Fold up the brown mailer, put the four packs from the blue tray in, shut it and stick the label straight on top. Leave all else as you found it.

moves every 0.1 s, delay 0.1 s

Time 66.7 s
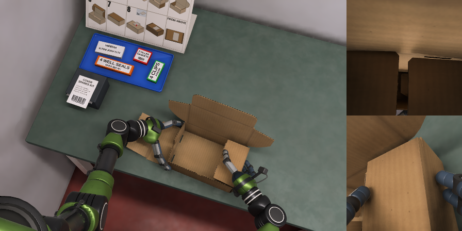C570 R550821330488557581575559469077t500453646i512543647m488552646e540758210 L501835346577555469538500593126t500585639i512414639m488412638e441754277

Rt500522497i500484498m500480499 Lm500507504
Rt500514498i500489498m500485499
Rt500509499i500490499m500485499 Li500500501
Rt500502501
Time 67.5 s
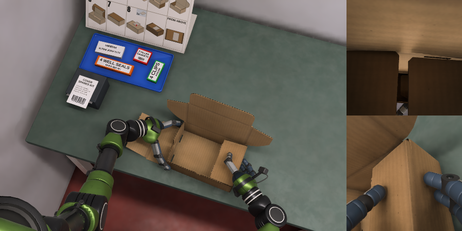C570 R551821330489558581575558469050t500469645i512531646m488542647e539758210 L500835346577555469538499593126t500585639i512413639m488412637e441754277

R498506501499499497500t500500499i500501500m500501500
R498509501497499493500t500498500i500502500m500502500
R498510500495500489500t500500501i500498500m500498500
R499511499493500485500t500505500i500493500m500493500
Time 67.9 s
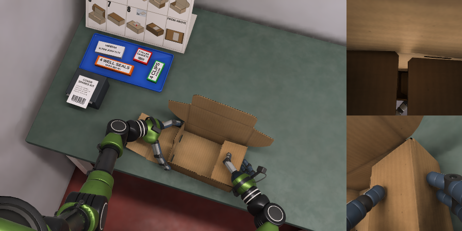C570 R550824330492560579579552469053t500469645i512533646m488544647e540758210 L501835346577555469537499593126t500585638i512413639m488412637e441754277

R499512498493500483500t500514497i500488498m500487499 Lt500495503
R500510499493500483500t500523493i500481496m500481498
R500508498494500486500t500524491i500479494m500481497
R499505498496500491500t500511496i500487497m500489498
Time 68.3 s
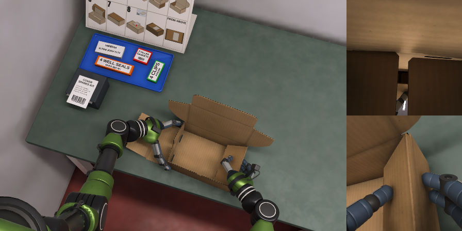C570 R551827330504566575587534465025t500486641i512524645m488531646e540757208 L501835346577556469537499593126t500585638i512413639m488412637e441754277

Rt500503501i500488499m500492499 Lm500508505
Rt500495504i500493500m500497500
R498501499t500493504i500495500m500500501 Lt500494503
Rt500493503i500497500m500502500
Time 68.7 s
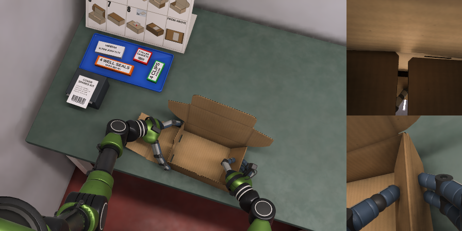C570 R551827330507567574589530464026t500483644i512523645m488530646e540757208 L500835346577555469538499593126t500585638i512413639m488411637e441754277

Rt500494502i500498500m500504500
Rt500496501i500499500m500504500
Li500502500
Rt500498500i500499500
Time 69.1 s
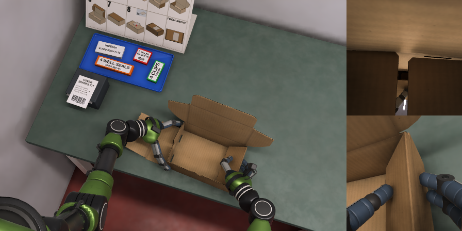C570 R551827330507567574589530464034t500478645i512525646m488533646e540757208 L500835346577555469538499593126t500585638i512413639m488411637e441754277

hold
R499501499m500501500 Li500501501m500509505
hold
Rt500499500i500498500m500502500
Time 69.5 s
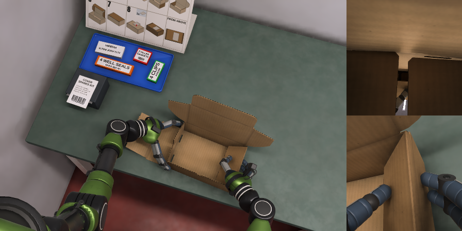C570 R551828330507567574589530464037t500476645i512526646m488534646e540757208 L501835346577555469538499593126t500585638i512413638m488411637e441754277

R500501499t500502500i500496500m500499500
R502503498498500496500t500510497i500489498m500492499 Lt500494504
R505505496496500491500t500520492i500481495m500484497 Lm500510504
R506507494497500485500t500526488i500476492m500480495
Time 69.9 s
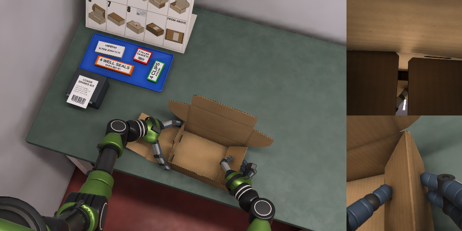C570 R552828330510568573590526464025t500483643i512523646m488528645e540757208 L501835346577555469538499593126t500585639i512413639m488412638e441754277

R505507491499500482500t500519491i500478492 Lt500493503
R501506489501501480500t500517493i500477492m500485496
R499506487502501480500m500488497
R498506487504500484500t500517493
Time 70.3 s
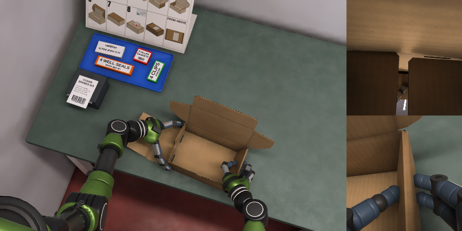C570 R553830327525564573593506463011t500489641i512517645m488518643e540757204 L501835346577555469538499593126t500584639i512413639m488412637e441754277

R498506487504500490500t500518493i500478492
Ri500476491 Lt500495502m500508505
R499505493
Rt500517492i500474489m500491498 Lt500497501i500499500
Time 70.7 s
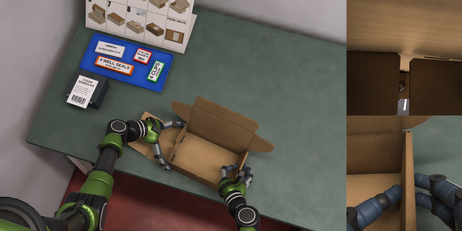C570 R553830325531559575593500462008t500491642i512517646m488517643e541756201 L501835346577555469538499593126t500582640i512414639m488413638e441754277

Lm500507504
R498505495500499500500 Lt500498501
Lt500499501
Lt500499500
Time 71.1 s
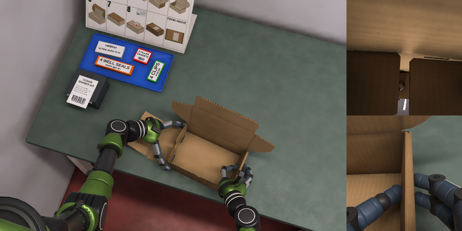C570 R553830325531559575593500462007t500491642i512516646m488516644e541756201 L501835346577555469538499593126t500582640i512412639m488413638e441754277

Ri500474487m500491497 Lt500499500m500506504
Lt500499500m500506503
Lt500509495i500491494m500498499
Lt500513492i500492494m500497498
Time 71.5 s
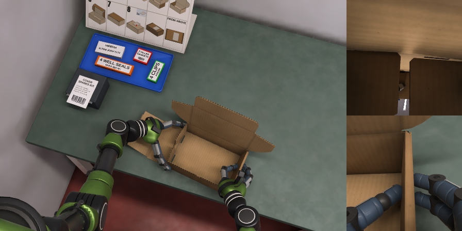C570 R553830325531559575593500462007t500492642i512516646m488516644e541756201 L501835346577555469538499593126t500587637i512408636m488411637e441754277

Lt500513492m500495497
Lt500507496m500496497
Lm500496497
hold
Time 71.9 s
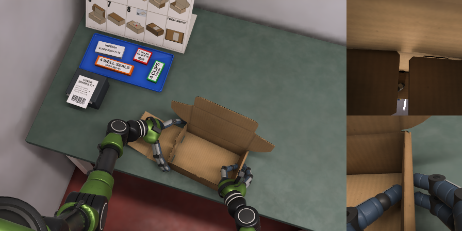C570 R553830325531559575593500462007t500492642i512516646m488516644e541756201 L501835346577555469538499593126t500596631i512405633m488407634e441754277

L499499499t500507495i500493495m500491494
L498498500
L493490503
L484477507i500497498m500497498
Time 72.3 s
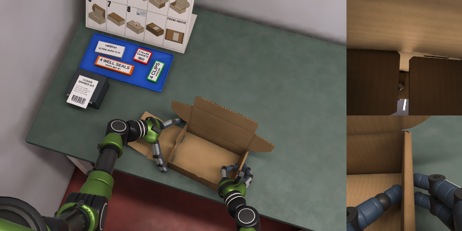C570 R553830325531559575593500462007t500492642i512516646m488516644e541756201 L500834346577555469538499593126t500603627i512400630m488400630e441755277

Ri500473487 L474466515500500499500
L466459524500500497500
L459458520t500498502i500502502m500502502
L451461503500500499500t500492506i500507505m500507505
